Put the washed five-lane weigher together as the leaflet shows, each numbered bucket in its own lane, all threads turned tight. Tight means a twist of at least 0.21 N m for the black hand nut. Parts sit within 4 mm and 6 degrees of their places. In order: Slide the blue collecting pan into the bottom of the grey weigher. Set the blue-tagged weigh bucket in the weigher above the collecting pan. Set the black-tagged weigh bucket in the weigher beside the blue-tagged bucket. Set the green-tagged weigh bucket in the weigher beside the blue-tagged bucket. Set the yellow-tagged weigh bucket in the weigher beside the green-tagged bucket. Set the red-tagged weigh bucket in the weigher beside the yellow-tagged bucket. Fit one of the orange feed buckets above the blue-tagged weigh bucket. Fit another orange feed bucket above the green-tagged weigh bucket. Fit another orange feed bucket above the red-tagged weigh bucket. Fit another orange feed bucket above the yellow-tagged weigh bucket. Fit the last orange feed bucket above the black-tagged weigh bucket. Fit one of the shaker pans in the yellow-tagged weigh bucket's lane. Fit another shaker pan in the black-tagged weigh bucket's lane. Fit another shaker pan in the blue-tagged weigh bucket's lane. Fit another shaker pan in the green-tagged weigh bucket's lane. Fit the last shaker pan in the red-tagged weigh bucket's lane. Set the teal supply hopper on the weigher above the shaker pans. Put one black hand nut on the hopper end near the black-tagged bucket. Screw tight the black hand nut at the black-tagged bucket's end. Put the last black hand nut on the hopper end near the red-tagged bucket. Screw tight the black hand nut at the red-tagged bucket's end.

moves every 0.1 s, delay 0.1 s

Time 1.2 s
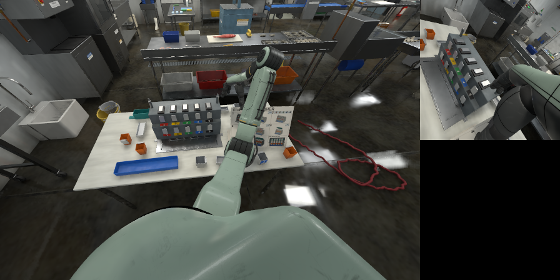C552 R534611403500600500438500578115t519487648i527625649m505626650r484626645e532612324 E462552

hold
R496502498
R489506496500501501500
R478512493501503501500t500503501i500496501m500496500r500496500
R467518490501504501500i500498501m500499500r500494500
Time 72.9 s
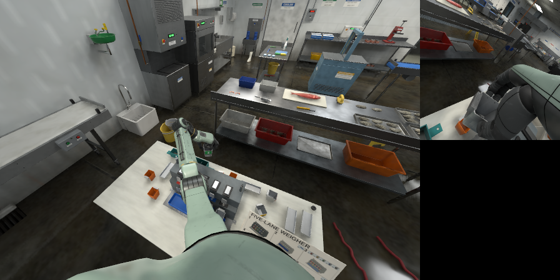C545 R498671407510599503599489512050t520522648i530591650m509591649r487551567e488632316 E526545

R478489508499494500500
R489494504500496501500
R497497501
hold
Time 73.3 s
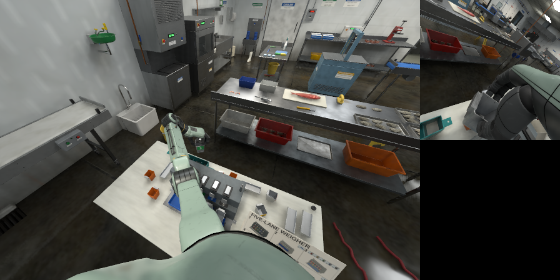C545 R487667411511599502597489522050t520522648i530591650m509591649r487551567e482625319 E526545

hold
hold
B500500497
B499500490
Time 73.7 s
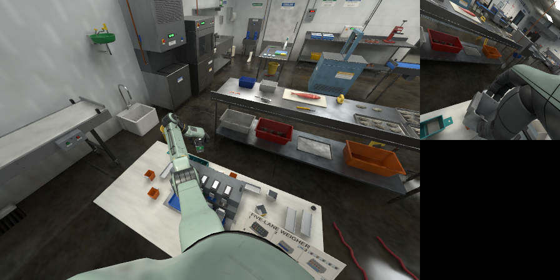C545 R487667411510599502597490522050t520522648i530591650m509591649r487551567e482626319 E526545

B498500482
B497500474
R502499499 B496500466
B495500459
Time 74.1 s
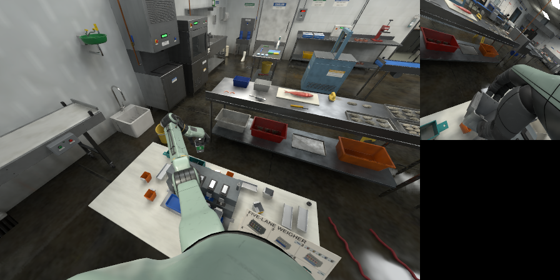C545 R487667411510599502597490522050t520522648i530591650m509591649r487551567e483626319 E526545

B495500454
R501499500 B494500448
B493500443
B493500439
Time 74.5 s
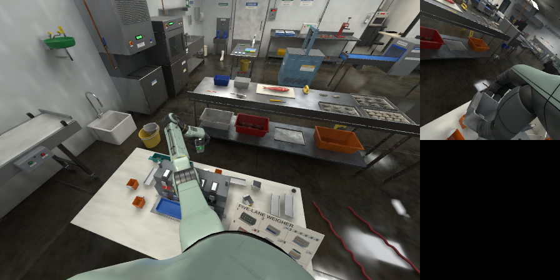C545 R487667411510599502597490522050t520522648i530591650m509591649r487551567e482626319 E526545

B493500437
B493500435
B492501434
B492501433
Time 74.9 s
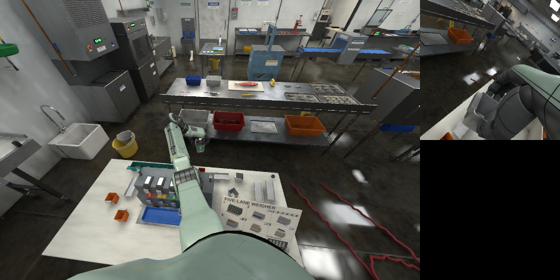C545 R487667411510599502597490522050t520522648i530591650m509591649r487551567e482626319 E526545

R501499499 B493501435
B493501438
B493500441
B494500445
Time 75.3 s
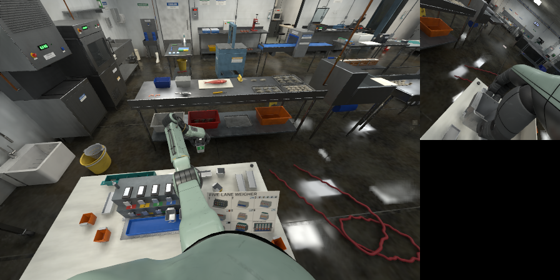C545 R488667411510599502597490522050t520522648i530591650m509591649r487551567e482626319 E526545

Rt500515498i500493500m499493499r500501500 B494500449
R499499500 B495500455
B496500461
R499499500 B496500469
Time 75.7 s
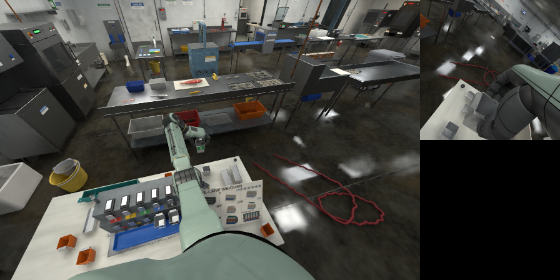C545 R488667411510599502597490522050t519522648i531591650m508591650r487552567e482626319 E526545

R499500500 B497500476
R498499499 B498500483
R498499499 B499500492
R499499500500500499500 B497500496
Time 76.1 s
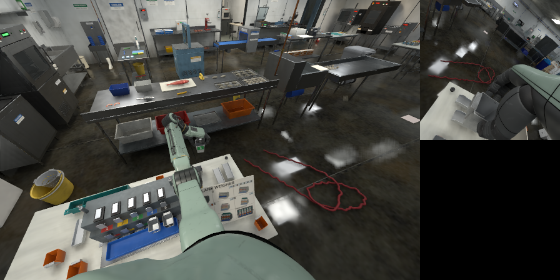C545 R487667411510599502597490522050t519522648i531591650m508591650r487552567e482626319 E526545

B489500492
B478500484
B468501476
R500496495 B460501468
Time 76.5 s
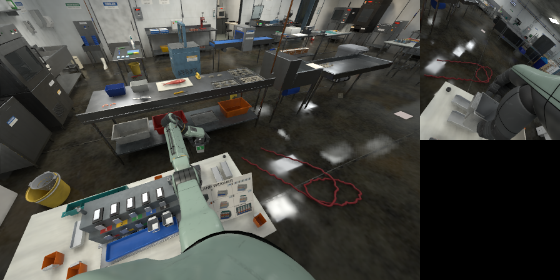C545 R487668410511599501597489522050t519522648i531591650m508591650r487552567e481625317 E526545

B453502463
B447502459
B443502457
B442502456
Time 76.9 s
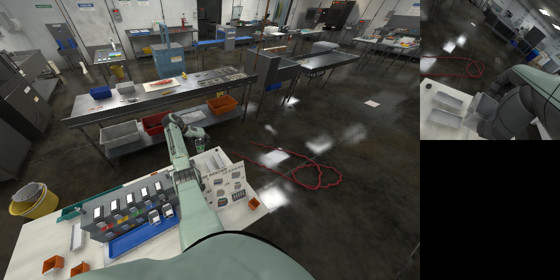C545 R487667411511599502597489522050t519522648i531591650m508591650r487552567e481626319 E526545

B443503456
B446502458
B451502464
B458502468
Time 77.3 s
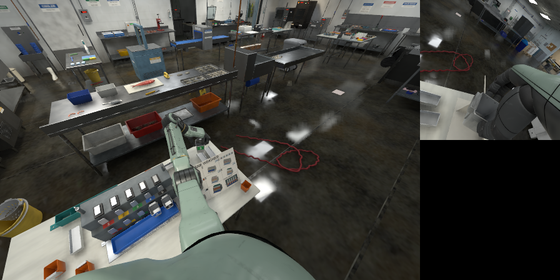C545 R487667411510599502597489522050t519522648i531591650m508591650r487552567e482626318 E526545

B467501475
B476501484
R499501502 B486501491
hold
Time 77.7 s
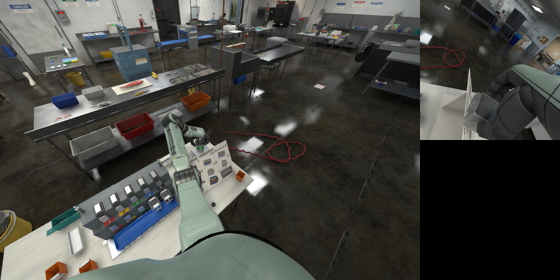C545 R487667411511599502597489522050t519522648i531591650m508591650r487552567e482626320 E526545

hold
hold
hold
hold
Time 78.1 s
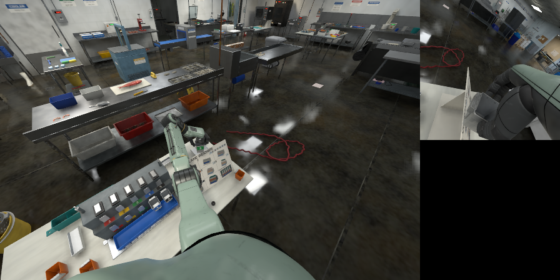C545 R487667411511599502597489522050t519522648i531591650m508591650r487552567e482626318 E526545

hold
hold
hold
B500500500 E502500
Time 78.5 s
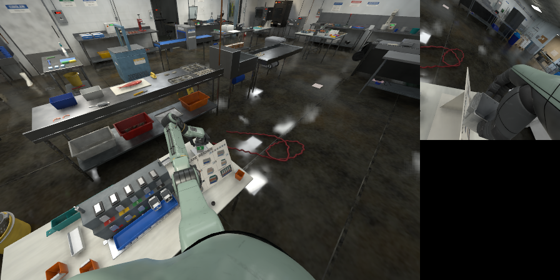C545 R487667411511599502597489522050t519522648i531591650m508591650r487552567e482626319 E526545

E517500
E545500
E579500
Rt502514498m499492498 E606500
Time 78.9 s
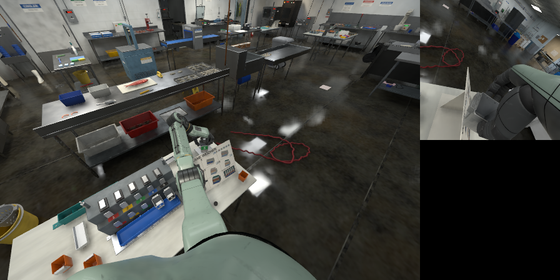C545 R507667412511599501599489511050t519522648i531591650m508591650r487552567e492626321 E532545

E620500
E616500
E595500
E560500
